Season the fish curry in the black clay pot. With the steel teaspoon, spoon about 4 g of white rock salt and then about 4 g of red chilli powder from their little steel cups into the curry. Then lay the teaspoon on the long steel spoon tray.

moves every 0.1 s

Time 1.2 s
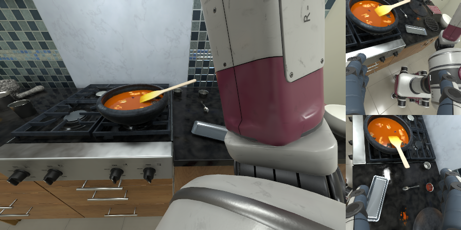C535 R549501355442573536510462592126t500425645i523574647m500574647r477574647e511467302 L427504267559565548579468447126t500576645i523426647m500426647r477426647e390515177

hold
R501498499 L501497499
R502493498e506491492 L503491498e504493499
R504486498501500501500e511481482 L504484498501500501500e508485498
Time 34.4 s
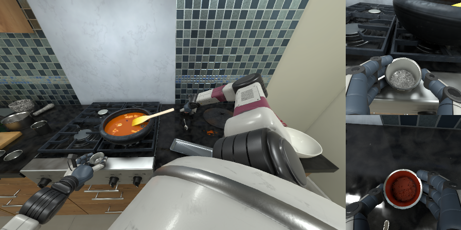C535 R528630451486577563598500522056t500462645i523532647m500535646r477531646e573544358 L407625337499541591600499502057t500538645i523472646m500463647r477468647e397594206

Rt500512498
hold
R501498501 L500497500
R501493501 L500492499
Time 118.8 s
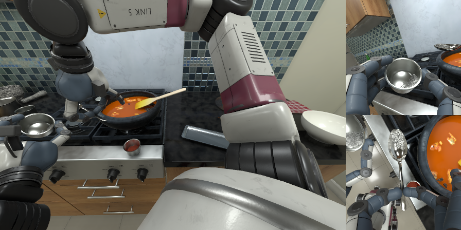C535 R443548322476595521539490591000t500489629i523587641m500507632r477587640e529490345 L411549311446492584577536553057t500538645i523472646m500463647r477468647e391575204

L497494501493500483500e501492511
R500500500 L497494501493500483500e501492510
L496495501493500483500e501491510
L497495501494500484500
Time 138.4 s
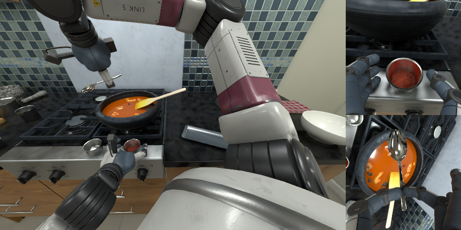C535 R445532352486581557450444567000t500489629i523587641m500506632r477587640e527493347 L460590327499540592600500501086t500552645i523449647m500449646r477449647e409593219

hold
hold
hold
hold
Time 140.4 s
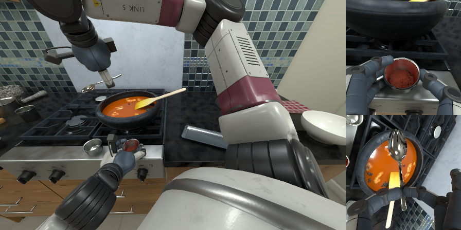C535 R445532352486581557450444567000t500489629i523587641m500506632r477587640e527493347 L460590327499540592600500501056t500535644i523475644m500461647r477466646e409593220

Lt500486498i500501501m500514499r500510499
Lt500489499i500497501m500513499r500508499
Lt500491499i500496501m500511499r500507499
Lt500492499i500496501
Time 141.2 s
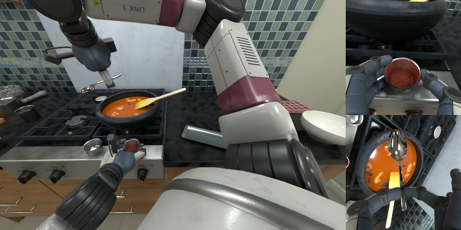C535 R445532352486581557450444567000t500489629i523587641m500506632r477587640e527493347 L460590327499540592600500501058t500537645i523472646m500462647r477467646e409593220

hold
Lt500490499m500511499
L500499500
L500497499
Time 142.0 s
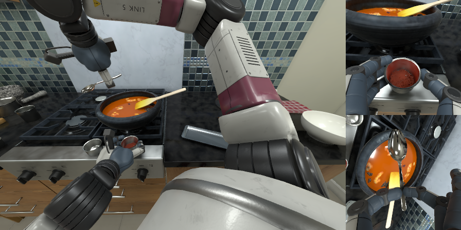C535 R445532352486581557450444567000t500489629i523587641m500506632r477587640e527493347 L459583326498540592600500502058t500537645i523472646m500462647r477467646e408590221

L501476496e498490507
L500482497
L500489498
L500495499
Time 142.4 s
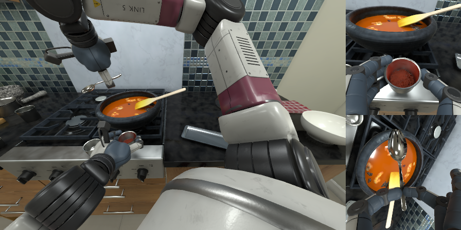C535 R445532352486581557450444567000t500489629i523587641m500506632r477587640e527493347 L460576325499540592600500501058t500537645i523472646m500462647r477467646e407587223

hold
hold
hold
hold
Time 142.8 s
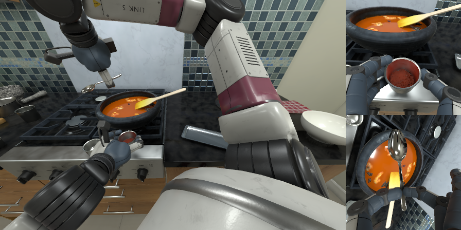C535 R445532352486581557450444567000t500489629i523587641m500506632r477587640e527493347 L460576325499540592600500501058t500537645i523472646m500462647r477467646e406586223

hold
hold
hold
hold
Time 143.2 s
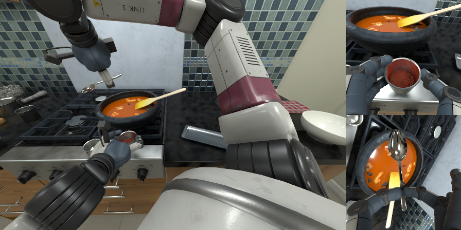C535 R445532352486581557450444567000t500489629i523587641m500506632r477587640e527493347 L460576325499540592600500501058t500537645i523472646m500462647r477467646e406586224

hold
hold
hold
hold
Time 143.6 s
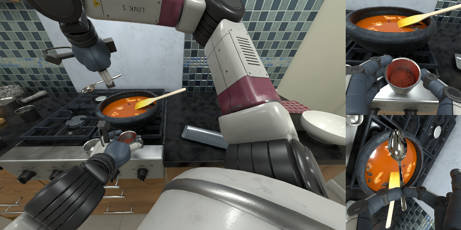C535 R445532352486581557450444567000t500489629i523587641m500506632r477587640e527493347 L460576325499540592600500501058t500537645i523472646m500462647r477467646e406586223

hold
L498498499501500501500
L496497498502499502500
L492496497503498505500
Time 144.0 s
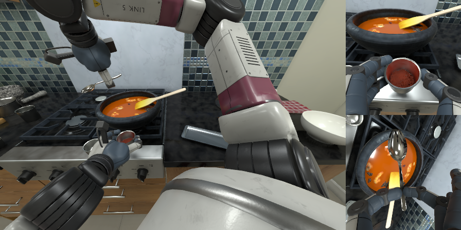C535 R445532352486581557450444567000t500489629i523587641m500506632r477587640e527493347 L458575324497538592600502502058t500537645i523472646m500462647r477467646e406586223

L488494496505497507500
L485493495506496509500
L484492494507495510500
L484491494508495511500e496502491
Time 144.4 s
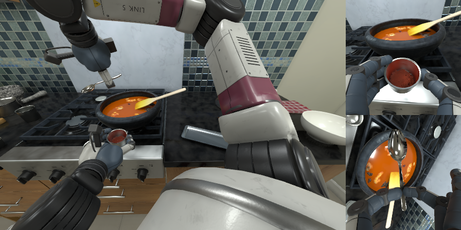C535 R445532352486581557450444567000t500489629i523587641m500506632r477587640e527493347 L452572322486528595598515509058t500537645i523472646m500462647r477467646e403585220

R501500500500501500500 L484492494508495511500
R501500496499502500500 L483492494508495511500
R501501491498504500500 L483492494508495511500
R501503482495508500500 L483492494508495511500
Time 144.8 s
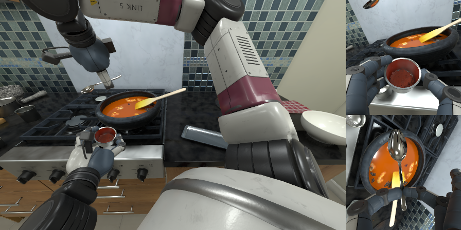C535 R446532349489582556453446570000t500489629i523587641m500506632r477587640e526493346 L444568320476514596594530519057t500537645i523472646m500462647r477467646e401586215

R502504474493513500500 L483492494508495511500
R502505469492516500500 L483492494508495511500e496504488
R502505466491517501500 L483492494508495511500
R503506465490517501500 L483492494508495511500
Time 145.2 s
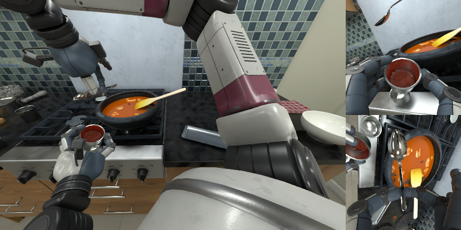C535 R447534335500588547472455585000t500489629i523587641m500506632r477587640e520489342 L437564317468498595586542530057t500537645i523472646m500462647r477467646e399587210

R504505466490517500500 L483492495508495511500
R503504472492514500500 L483493495508495511500
R502503479494511500500 L483492495508495511500
R502503483495509500500 L483493494508495511500
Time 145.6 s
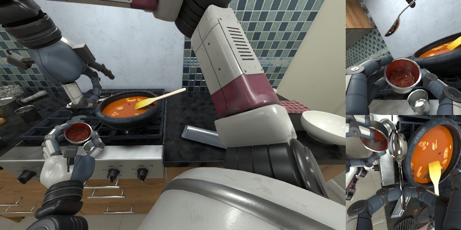C535 R448536324508593536490465593000t500489629i523587641m500506632r477587640e515487339 L429560314463482591575551541057t500537645i523472646m500462647r477467646e397587206

R502503483495509500500 L483492494508496511500e497504487
R501503483495509500500 L482492494508496511500e498504487
R501503483495509500500 L482492495508495511500
R502503483495508500500 L482492495508495511500
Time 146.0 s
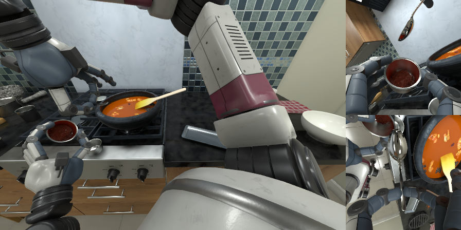C535 R449538316512595528502471596000t500489629i523587641m500506632r477587640e513486337 L422557312461465585563557552057t500537645i523472646m500462647r477467646e396587200

R502503482495509500500 L484492495508495511500
R502504476493512501500 L484493495507496510500
R503505470491515501500 L486494496506497508500
R502505470491516500500 L490495497504497506500
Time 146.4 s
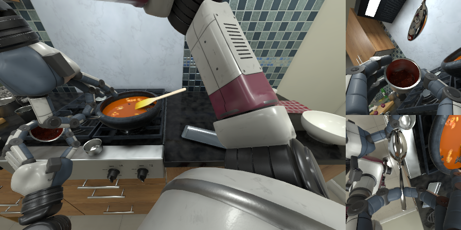C535 R451540305515598516521481596000t500489629i523587641m500506632r477587640e511486335 L416553310462452579552560561057t500537645i523472646m500462647r477467646e395586197

R498505474492514499500 L493497498503498504500
R493506482493511497500 L496498499
R488507490494508496500
R484507498496504495500
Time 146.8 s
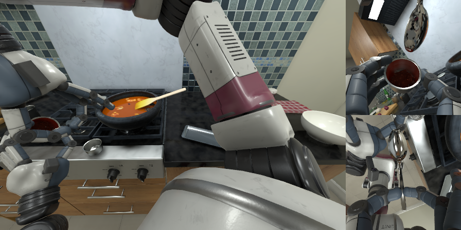C535 R447542298521598504534489593000t500489629i523587641m500506632r477587640e506486333 L414553309463450578550560562057t500537645i523472646m500462647r477467646e394586196

R481507504497501494500
R479506507497500494500
R481505508497500495500
R486504506498500497500
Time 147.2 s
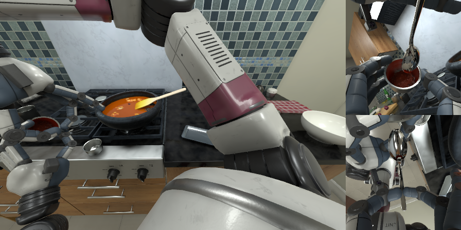C535 R439544301530595500534490594000t500489629i523587641m500506632r477587640e496490331 L414553309463450578550560562057t500537645i523472646m500462647r477467646e394586196

R491503504500500498500
hold
hold
hold
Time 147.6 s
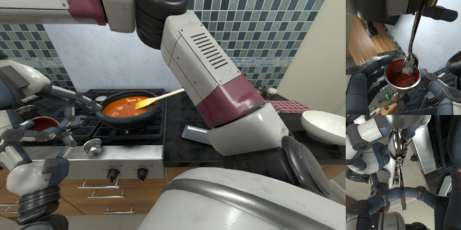C535 R438545301531595500534489594000t500489629i523587641m500506632r477587640e494492330 L414553309463450578550560562057t500537645i523472646m500462647r477467646e394586196

R497501501500500500500
R494502502499500499500
R493502503499500498500
R493502503499500498500
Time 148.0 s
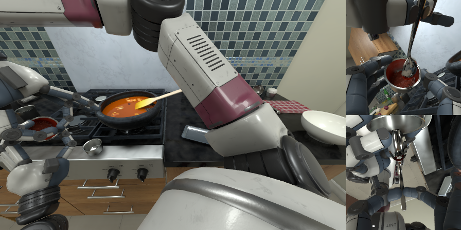C535 R435546302533595499534490594000t500489629i523587641m500506632r477587640e492493329 L414553309463450578550560562057t500537645i523472646m500462647r477467646e394586196

R493502502
R493503502500500499500
R492502503500500498500
R493501503499500498500
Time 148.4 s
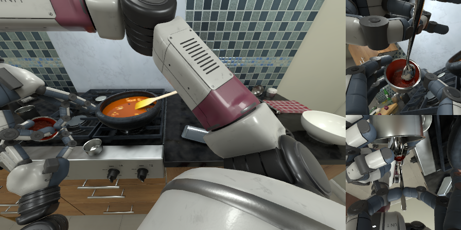C535 R432546303535594498533489594000t500489629i523587641m500506632r477587640e488495328 L414553309463450578550560562057t500537645i523472646m500462647r477467646e394586196

R496501501
hold
R500500500
hold
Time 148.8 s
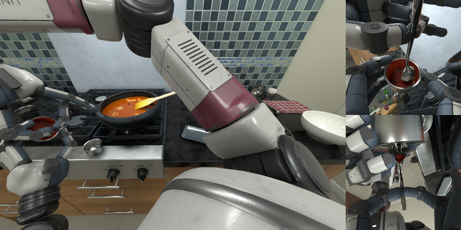C535 R431547304535593498533490594000t500489629i523587641m500506632r477587640e487496328 L414553309463450578550560562057t500537645i523472646m500462647r477467646e394586196

hold
hold
R500499500
hold
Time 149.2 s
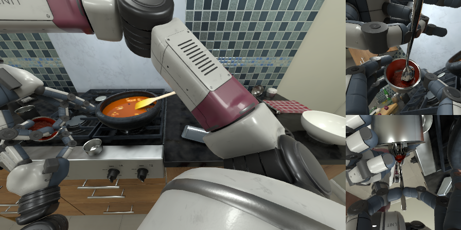C535 R431547304535593498533490594000t500489629i523587641m500506632r477587640e487496328 L414553309463450578550560562057t500537645i523472646m500462647r477467646e394586196

hold
hold
hold
R497500501499500498500
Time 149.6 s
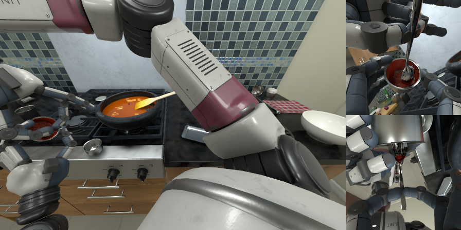C535 R431547304536593498533490594000t500489629i523587641m500506632r477587640e487496328 L414553309463450578550560562057t500537645i523472646m500462647r477467646e394586196

R494500503499500496500 L500501500501500501500
R493501503499500497500 L500502500501500502500
R494502502 L500501500501500503500
R498503501501500501500 L500500500501500504500
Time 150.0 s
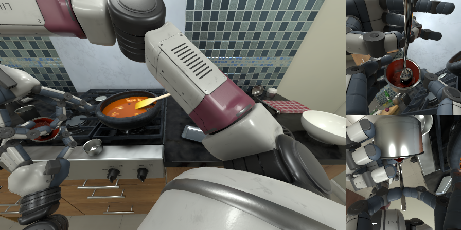C535 R429547305539592496533490594000t500489629i523587641m500506632r477587640e483498326 L414553309464447577548561563057t500537645i523472646m500462647r477467646e394586196

R500504500502500504500 L500502500502500505500
R501506499503500507500 L500503500503500507500
R503508499503500510500 L501504500504500509500
R504510499504500512500 L500504500504500511500
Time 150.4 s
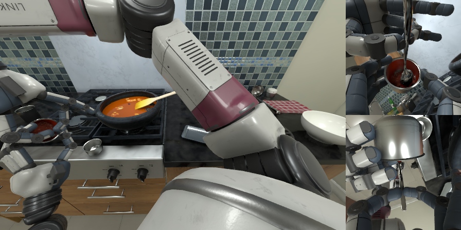C535 R429550304528596501534490593000t500489629i523587641m500506632r477587640e487496328 L415554309471440575541563566057t500537645i523472646m500462647r477467646e394586196

R503511499505500514500 L500504500504500512500e500501499
R502511499505500514500 L499504500504500511500
R502510499505500513500 L499504500504500510500
R502509499504500510500 L500503501503500508500
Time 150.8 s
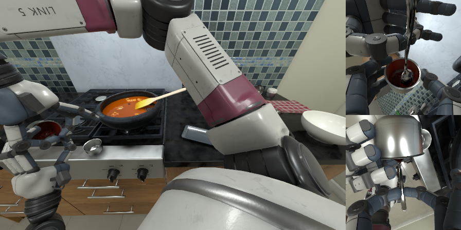C535 R430555304509599508536489593000t500489629i523587641m500506632r477587640e496493333 L415556309481432571531565570057t500537645i523472646m500462647r477467646e394586195

R501507499503500508500 L500502500502500505500
R501505500503500508500
R501504500503500508500
R502504500504500510500
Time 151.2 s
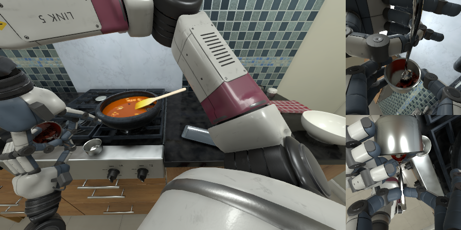C535 R430557304497599513537489592000t500489629i523587641m500506632r477587640e500491335 L415556309483431570529565571057t500537645i523472646m500462647r477467646e394585196

R502505500505501512500 L500499500500500499500
R501506500505501514500
R500505500506500515500 L500500500500500499500
R500505499505499514500 L500500500
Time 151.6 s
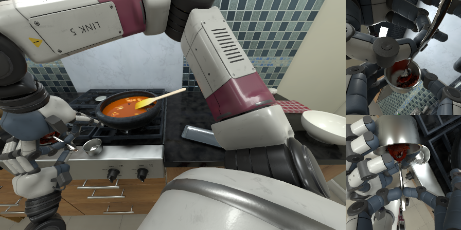C535 R430559304477595521540490591000t500489629i523587641m500506632r477587640e507489336 L415556309482431570530564571057t500537645i523472646m500462647r477467646e394585196

R499503499504500512500 L500499500499500499500
R500502500503500508500 L500499501499500498500
R500501500502500505500
R502500500500500501500 L500500500500500499500
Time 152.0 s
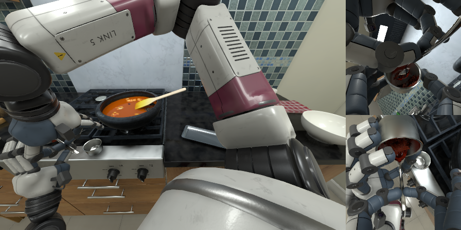C535 R430560304467591524541491591000t500489629i523587641m500506632r477587640e510487336 L414556309481432571531564570057t500537645i523472646m500462647r477467646e394585196

R504497499499500497500 L500499500499500498500
R507495497498500493500 Lr500504500
R509494496496500490500 L501499499499500498500
R510492496495500487500 L501500499499500498500
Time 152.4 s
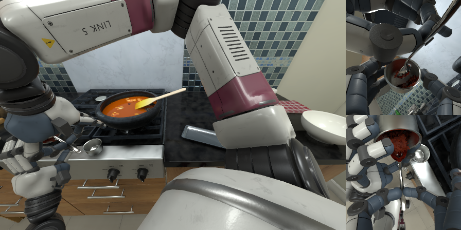C535 R433558303477595520540490591000t500489629i523587641m500506632r477587640e510487336 L415555309479433572533564569057t500537645i523472646m500462647r477466647e394585196

R510490497495500486500 L500500500499500497500
R506492497497500491500
L500499500
hold
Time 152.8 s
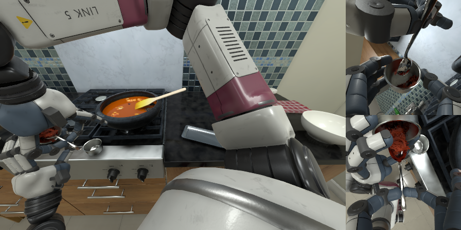C535 R436556302488598517538489592000t500489629i523587641m500506632r477587640e509487336 L415555309477434572534564569057t500537645i523472646m500462647r477466647e394586195

hold
hold
hold
hold
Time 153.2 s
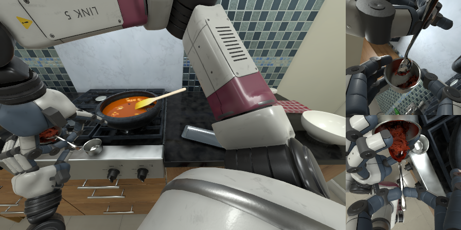C535 R436556302488598517538489592000t500489629i523587641m500506632r477587640e508487336 L415555309477434572534564569057t500537645i523472646m500462647r477466647e394586195

hold
hold
hold
hold
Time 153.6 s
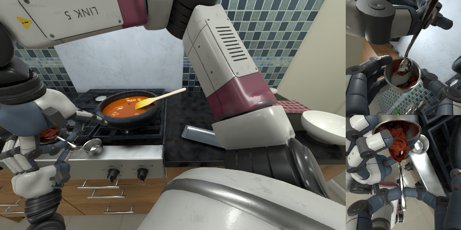C535 R436556302488598517538489592000t500489629i523587641m500506632r477587640e508487336 L415555309477434572534564569057t500537645i523472646m500462647r477466647e394586196

hold
Lt500491499
hold
hold
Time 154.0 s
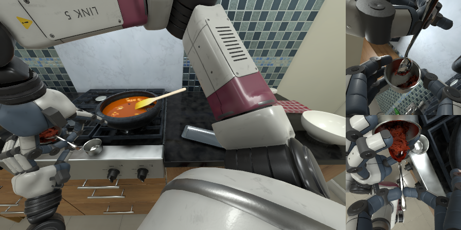C535 R436556302488598517538489592000t500489629i523587641m500506632r477587640e508487336 L415555309477434572534564569058t500537645i523472646m500462647r477466647e394586195

R501500500
R503501499500500501500
R506501498500500502500
R512502495501500504500
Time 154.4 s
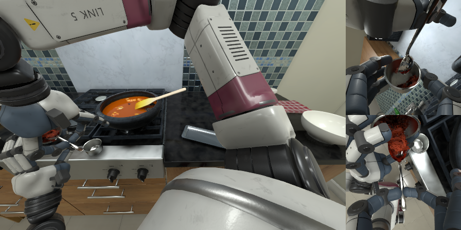C535 R437556301486597517539490592000t500489629i523587641m500506632r477587640e510487336 L415555309477434572534564569058t500537645i523472646m500462647r477467647e394586195

R517503494502500505500
R518502498502500505500
R514499505502500505500
R508494517501500503500 L500500500499500498500
